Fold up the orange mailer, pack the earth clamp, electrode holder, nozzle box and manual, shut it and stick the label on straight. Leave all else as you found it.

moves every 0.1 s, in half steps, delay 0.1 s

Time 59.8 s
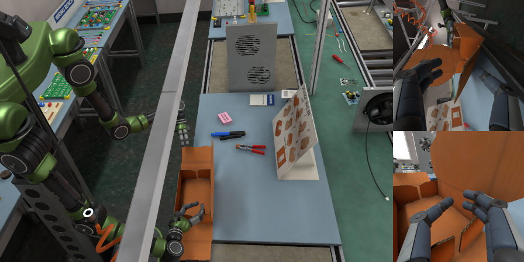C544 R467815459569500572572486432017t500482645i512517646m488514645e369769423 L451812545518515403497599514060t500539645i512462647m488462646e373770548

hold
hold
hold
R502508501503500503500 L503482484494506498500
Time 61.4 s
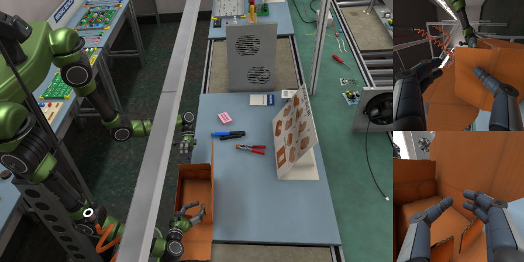C544 R468815459569500572571487431018t500481645i512517646m488515646e369769423 L453801517493490401506599489058t500537645i512462647m488462646e378769545

L501540517494500500500t500504501
L501548514499500502500t500506501
L500550506506500500500t500508501
Rt500499500 L498542496515498497500t500509501
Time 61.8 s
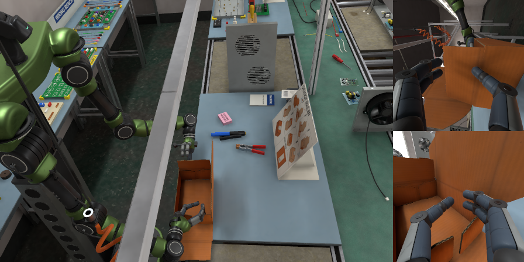C544 R468815459569500572571487431016t500483645i512516646m488515646e369769423 L454808520493487401506599487056t500535645i512462647m488462646e382768547

Ri500501500 L496530489529496493500t500509501
L494516482546494489500t500507501
Rm500502500 L492506475563494485500
L491500471575492485500
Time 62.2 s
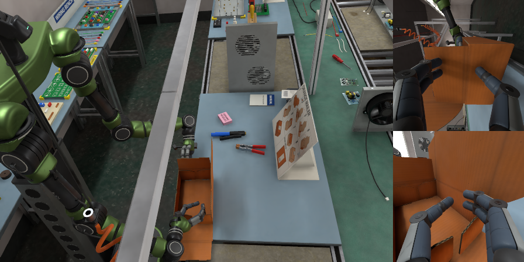C544 R468815459569500572571487431017t500482645i512517646m488515646e369769423 L453813518495510401511599509064t500543646i512461647m488462646e376770544

L493500468584490488500t500501500
L495502469587488490500t500498499
L498506469589488492500t500496499i500502500
L499512470586488492500t500496499
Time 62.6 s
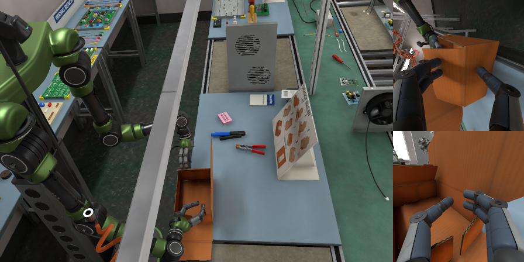C544 R468815459569500572571487431017t500482645i512517646m488516646e369769423 L452814514500549413514586548065t500543646i512460646m488462646e366771539

L501516472583488492500t500497500i500502500
L501516477572488493500
L501514483558490494500i500502501
L502508488535494496500
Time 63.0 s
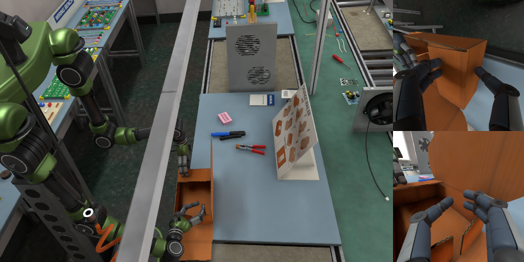C544 R468815459569500572571487431017t500482645i512517646m488516646e369769423 L452818510508583445512554583061t500540646i512462646m488462646e361771537

Rm500502501 L502504494518498497500
hold
hold
hold
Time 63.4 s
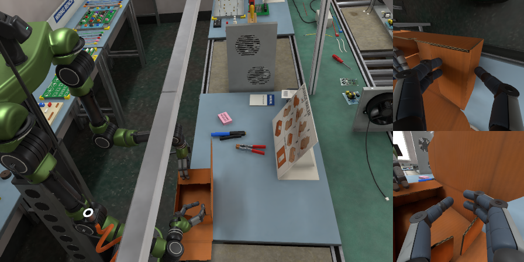C544 R468815459569500572571487431018t500482645i512517646m488516646e369769423 L453818510509587452512547587060t500539646i512462647m488462646e362771537

hold
L500506503t500495500i500501500m500505500
L499510507i500500499
L499514510503500500500t500495500m500505500
L501516511506498500500t500495500m500505500
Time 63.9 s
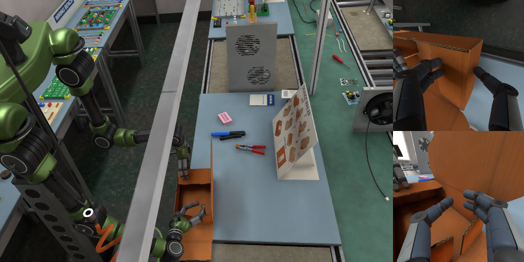C544 R468815459569500572571487431018t500482645i512517646m488516646e369769423 L453819510509587452512547587056t500536646i512461647m488465646e362771537

L501518508511498499500t500495500i500501500m500500501
L502520504517498499500t500495500
L502520504521498500500t500495500i500500501
L502520504523496498500t500495500m500501500
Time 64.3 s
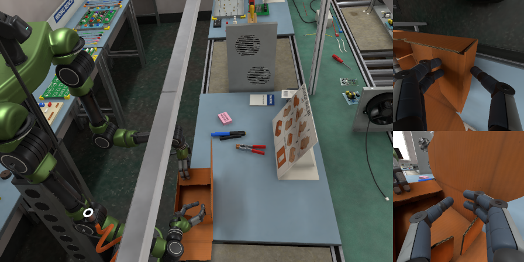C544 R468815459569500572571487431018t500482645i512517646m488516646e369769423 L453822512510590457512541590051t500530646i512461646m488465647e362771537

L502520504523496498500t500495499
L502518504520496498500t500495500
L502516504517498499500t500495500
L502514504517498499500t500496500
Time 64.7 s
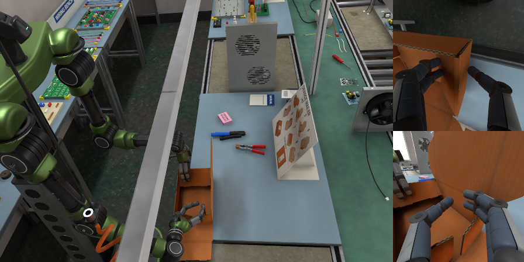C544 R468815459569500572571487431018t500482645i512517646m488516646e369769423 L453825512511594468510531595045t500525645i512460647m488464647e363771536

L500512506514498499500t500495500m500501500
L500510506511498499500t500495500
L501510508510498501500t500495500
Lt500495500m500501500
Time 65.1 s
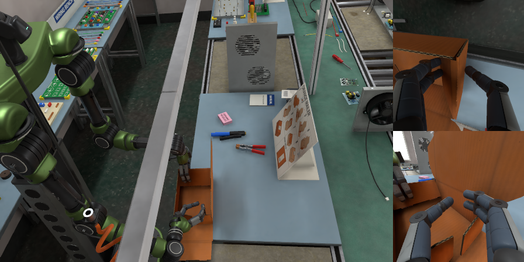C544 R468815459569500572571487431018t500482645i512517646m488516646e369769423 L454826513512596474510524596041t500520645i512460647m488464647e363771536

L500506506506500500500t500495500m500501500
Lt500495500m500501500
Lt500495500m500501500
Lt500495500
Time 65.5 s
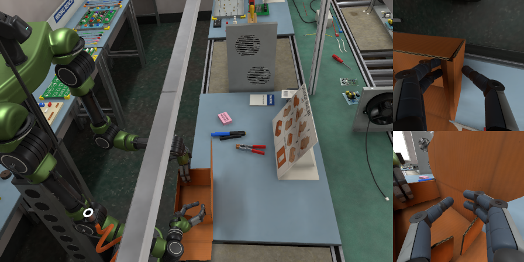C544 R468815459569500572571487431018t500482645i512517646m488516646e369769423 L454827514512597478510521597035t500513646i512460647m488463647e363771536

Lt500495498i500504499m500505499
Lt500486493i500514498m500514498
R500502506t500508498i500492499m500496499 Lt500477486i500522495m500522495
R501492511t500516494i500486496m500490496 Lt500476485i500523495m500523494
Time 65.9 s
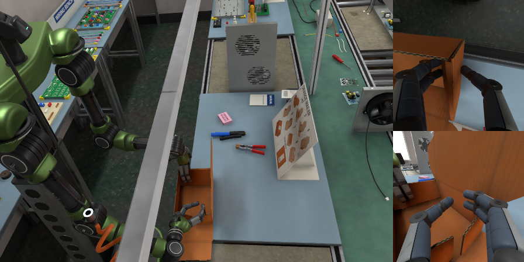C544 R468815459569500572571487431018t500482645i512517646m488516646e369769423 L454827515512597478509521597026t500509644i512465646m488467646e363771536

R500484518497496500500t500523489i500480493m500483493 Lt500477487i500518496m500520495
R500478521487492497500t500517491 Lt500479489i500517496
R499480523471482494500t500489505i500508503m500506503
R498492530451472490500i500510504 Li500518496m500520495
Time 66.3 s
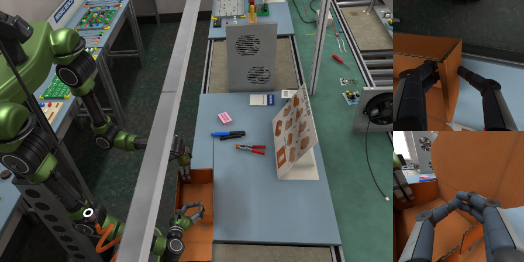C544 R468813461568502573573486433000t500498638i512504642m488505642e368769424 L454828514512597478510521597017t500504642i512469646m488471646e363771536

R500502534438464487500m500508504 Lm500521494
R503510537429458482500m500504502
R502514538427456477500t500498501
R503516539427454475500
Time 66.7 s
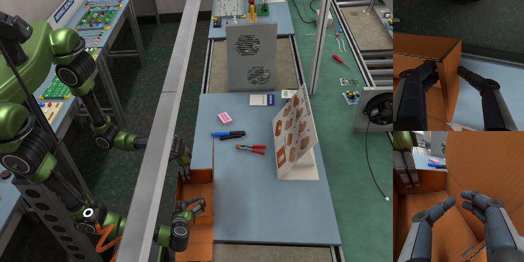C544 R468813467555521581581463454011t500485645i512513646m488513646e370769425 L454827514512597478510521597017t500504642i512469646m488471646e363771536

R502518541428452473500
R501518543432448471500
R499518544434446470500
R501520545437444470500
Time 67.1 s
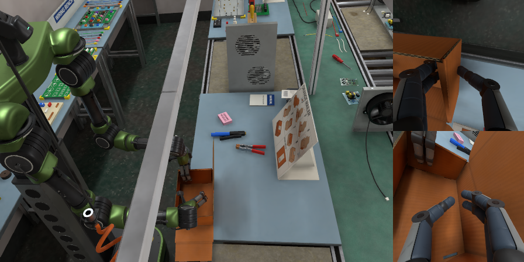C544 R468817473538547580580440496012t500485645i512514646m488514647e375767428 L454827514512597478510521597017t500504642i512469646m488471646e363771536

R502520547438444468500
R501520548441440468500 Lt500481489i500519495
R501520548442438469500
R501522548444436470500
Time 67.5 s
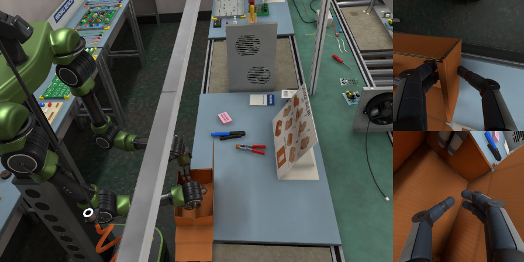C544 R468821482523570568559435547012t500485645i512514646m488514647e382765436 L454828514512597478510521597017t500504642i512469646m488471646e363771536

R501520545450438473500
R500518540457444476500
R498522530469458484500
R499528517481476492500
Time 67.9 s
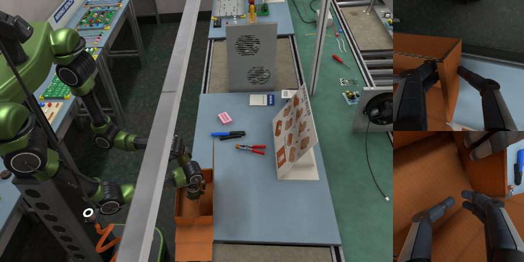C544 R468825488513584553528446579012t500485645i512514646m488514647e385762443 L454828514512597478510521597017t500504642i512469646m488471646e363771536

R496538507 L497496500493500502500
R497542500496496499500 L497492503480500502500
R497536500 L499488504469500502500t500482490
R498524499 L500486506467500501500
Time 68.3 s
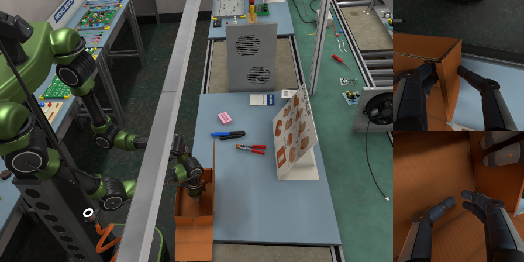C544 R468831490511587548521450584009t500488644i512514646m488514647e387761444 L454827515511595472509527596016t500504642i512470646m488472646e362771537

L499484504472500499500t500480489i500518495m500520493
Rt500491504 L499486502482500500500t500479489
Rt500487506
Rt500485507 Lt500479489m500516494
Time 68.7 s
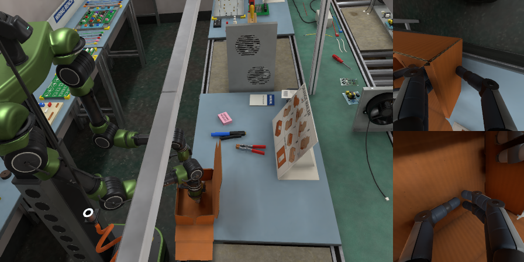C544 R468832489511587548520451585002t500494641i512514646m488514647e387761444 L454826515511591460509540591005t500501642i512479644m488480645e361771537

Rt500483507 Li500511496
Rt500481508 Lt500479488m500516494
Rt500490506i500497500m500496500 L500492497501500498500t500482491i500510497m500515495
Rt500495505i500496500m500495500 L498494490510498498500t500487494i500505498m500510496
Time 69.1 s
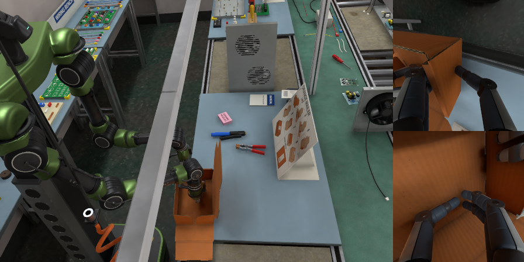C544 R468832490511587548520450585003t500493642i512513646m488514647e387761444 L454826515511591459508540591005t500501643i512478645m488479645e361771537

R496514502t500497504i500496500m500495500 L493498484521496497500t500492497i500502500m500507498
R496510502t500497504i500496501m500495500 L491500479525494498500t500494498i500499500m500504498
R496502502t500498503i500496500m500495500 L491502479525496498500t500495498i500498500m500502498
R494480500t500499503i500495500m500495500 L495500485517496499500t500496498i500497500m500501499
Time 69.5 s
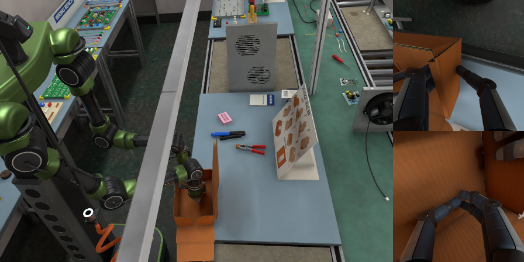C544 R469832490512587548520451585000t500496643i512509647m488508647e387761444 L452827514512595471506528596007t500502645i512477645m488479645e361771537

R495454503504500498500t500497501i500498499m500498499 Lt500496498i500498500m500499500
R491424513515494495500t500502499i500496498m500496498 Lt500495499i500501500m500502500
R488406529526490491500i500496498m500496498 L497498497503500500500t500496499i500501500
R492404559535492490500
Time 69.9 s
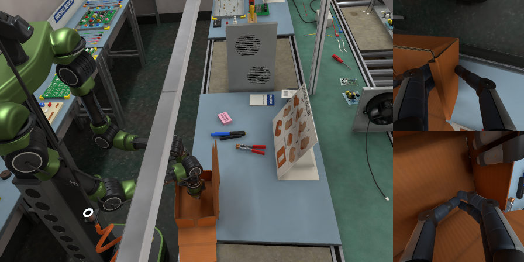C544 R468823492512583554517445582000t500495644i512505646m488505646e384763443 L452827513513596475506524597007t500500645i512475645m488477646e362771536

R501414588536498491500t500502500i500498500m500498500 Lt500497499
R509436597531504495500 Li500501500
R511460588523508498500 Lt500498499m500503500
R508480559m500498499 L499500502
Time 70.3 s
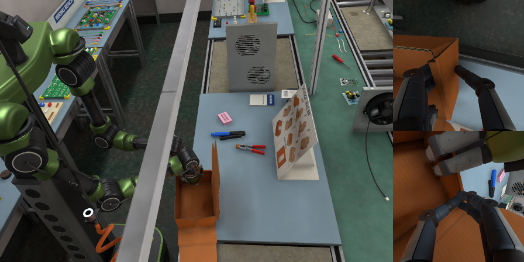C544 R469811506516573567515431571000t500495645i512505646m488505647e384762445 L452827512513596476506524597007t500500645i512475646m488477646e362771536

R502490531m500497499
hold
hold
L498498499
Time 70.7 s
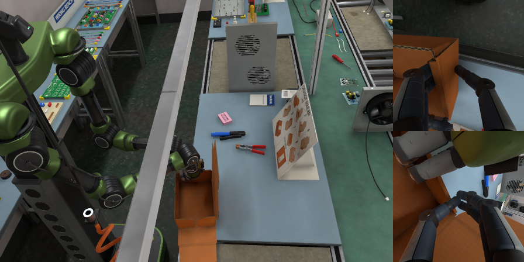C544 R469810510516571569517429569000t500495645i512505646m488504647e385761446 L452827513513596476506524597008t500501645i512475646m488477646e362771536

hold
Lm500502499
hold
R497498497 L497498500
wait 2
Li500502500
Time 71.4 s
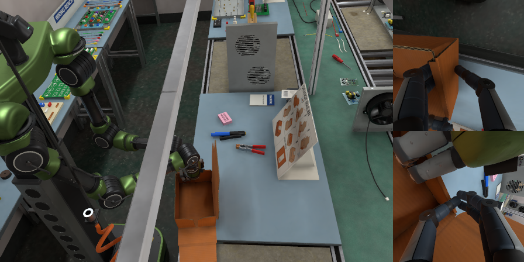C544 R469810510516571569517429569000t500495645i512505646m488504647e385762446 L452827513513596476506524597008t500501645i512475646m488477646e362771536

L497498500
hold
Lm500502500
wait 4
R492500491500494500500
R489502485500490500500
R487508484500490500500
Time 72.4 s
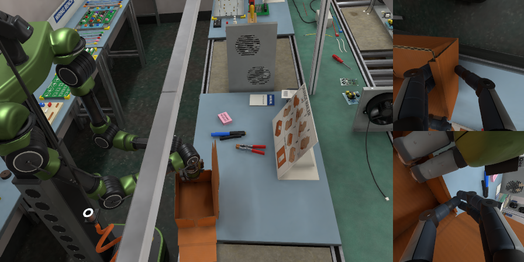C544 R469810509515571569516429569000t500495645i512505646m488504647e385762446 L452827513513596476506524597008t500501645i512475646m488477646e362771536

R490514487
R494520492500496500500
R497526495
R498524496
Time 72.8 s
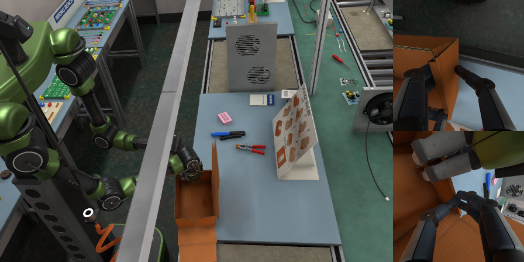C544 R467813507512571570513429570000t500497644i512505646m488505647e384762445 L452827513513596476506524597008t500501645i512475646m488477646e362771536

R498524496t500509495i500491496m500490495
R500524494t500517490i500482491m500482490 Lt500497499
R500524494t500519487i500478488m500478487
R498528493t500514491i500482491m500481490
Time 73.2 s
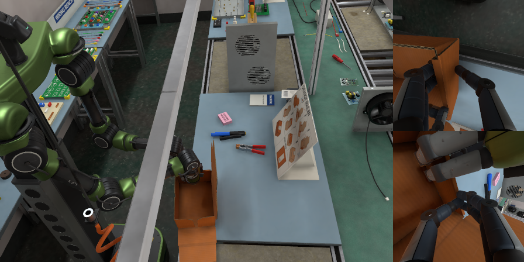C544 R467815507513570570512429569000t500503641i512504646m488506646e384762444 L452827513513596476506523597008t500501645i512475646m488477646e362771536

R498532490t500509494i500486493m500484492
R499538489t500505498i500489495m500487495
R499540489t500501500i500491496m500489496
Rt500497502i500493498m500491498
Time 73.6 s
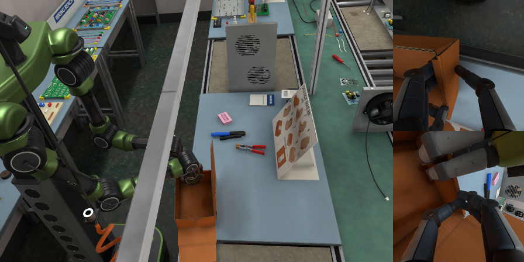C544 R467815506513569571511428568000t500504641i512508647m488510647e384763444 L452827513513596476506523597008t500501645i512475646m488477646e362771536

Rt500495503i500493498m500491498
R500536497
hold
hold
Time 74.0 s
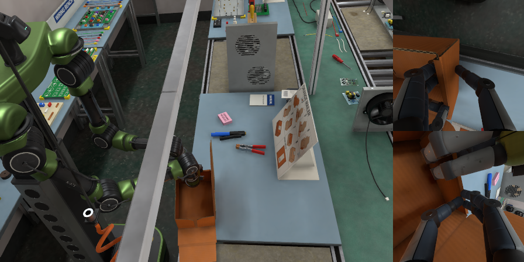C544 R467816505513569572511427568000t500500643i512513649m488515648e383763443 L452827513513596476506523597008t500501646i512476646m488477646e362771536

hold
R500516506i500488496 Lt500497499m500501500
R501502511t500490502i500497498m500494498 Lt500499500i500501500
R501486514t500474503i500513499m500511499 L501498498t500501500i500499500m500499500
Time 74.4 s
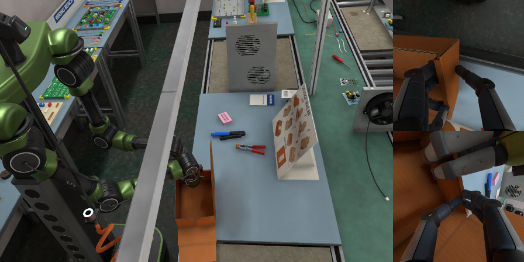C544 R467816505513569571511427568000t500499643i512513649m488514648e383763443 L452827513513596476506523597008t500501646i512476646m488477646e362771536

R500472513t500466502i500523499m500521499 L501496498t500502500i500497500m500498500
R500450503i500523499 L500488500t500504500i500496500m500496500
R496438483t500482499i500517499m500518499 L497478500t500505500i500495500m500495500
R491446443504502501500m500509499 L494452500t500514500i500496500m500495500
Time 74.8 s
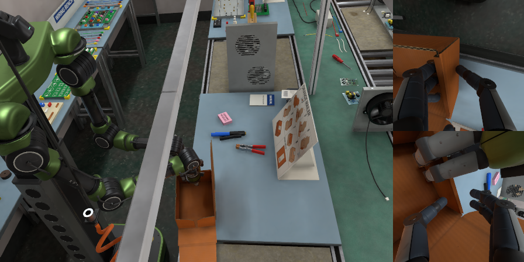C544 R468812507512571570513429570047t500467646i512532647m488531647e384762444 L453826513513596476506524597013t500504646i512473646m488475646e362771536

R487464405510502503500 L493426499500502500500t500516500i500499500m500498500
R478478368518500507500 L492406501497506503500i500502500m500502500
R467488351522498508500m500501500 L491402498492512506500i500505500m500505500
R456490342526498509500 L515426473485510511500i500506500m500506500
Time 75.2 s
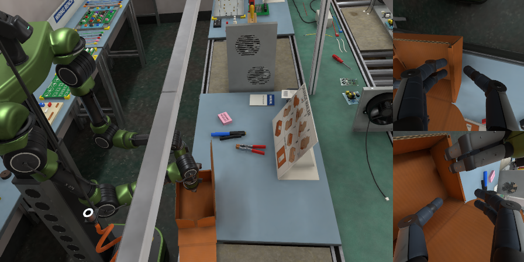C544 R465805488511566575515425564060t500461645i512538647m488538647e379766436 L451813513511596474508525596030t500520646i512472646m488473646e363771536

R448492342528498508500 L544462443478502513500i500507500m500507500
R442496343529498506500 L562508411479488516500i500506500
R439504343530498505500 L565546393483474514500m500503500
R435514345531500500500 L558572386490466512500
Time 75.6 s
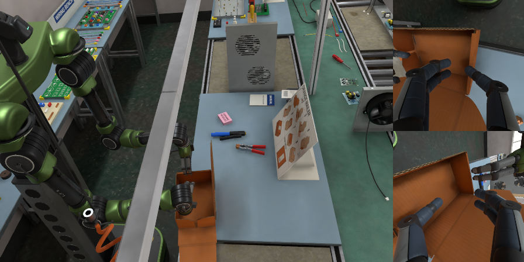C544 R456804463508553584518416551060t500461645i512538647m488538647e369769427 L459811501505593464502536593024t500521646i512479646m488480646e376769532

R431526349533502499500 L548582391495464509500
R428544357532504493500 L534576411499470507500
R427562364532508490500 L520564433499476504500
R426580371532512488500 L510552461
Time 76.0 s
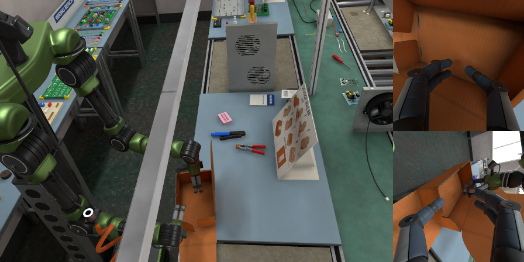C544 R446810439510536593516408535058t500463645i512538647m488538647e361770423 L466823485507593463484537591024t500521646i512480646m488480646e386766525

R427590380530516483500 L504546483
R427594385528518479500 L501544496
R429594395527522478500 L500544500
R439582411521520481500 L499532502
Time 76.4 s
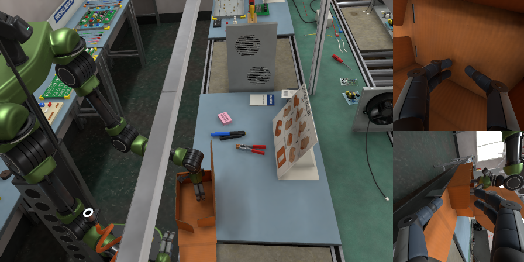C544 R434824419522518596509402516060t500461645i512538647m488538647e359770419 L467831483507593463481538591022t500519645i512480646m488480646e388765524

R451566432516518485500 Lt500502500
R470542458508512491500
R486522480 Lt500506502
Lt500508503
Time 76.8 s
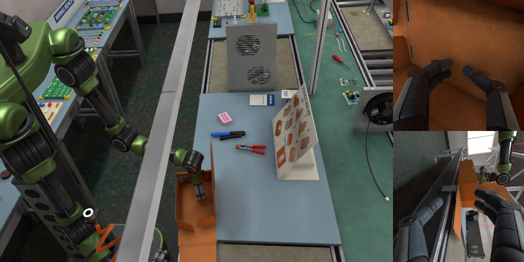C544 R428832411531509595503400509060t500461645i512538647m488538647e360770415 L467832483508593464481537591019t500516643i512480646m488480646e388765524

L497512497t500509504
R499500502 Lt500510504
Lt500511504
Lt500511504
Lt500512505
R502500501 Lt500513505
Lt500513505
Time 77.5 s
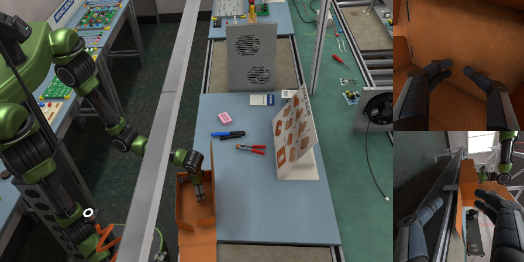C544 R428833410531510595503400509060t500461645i512538647m488538647e360770415 L467831483508593464481537591020t500517644i512480646m488480646e389765524

Lt500514504
Lt500514504
Lt500515504
hold
Lt500516505
R512500502 Lt500516505
R530500502 Lt500517505
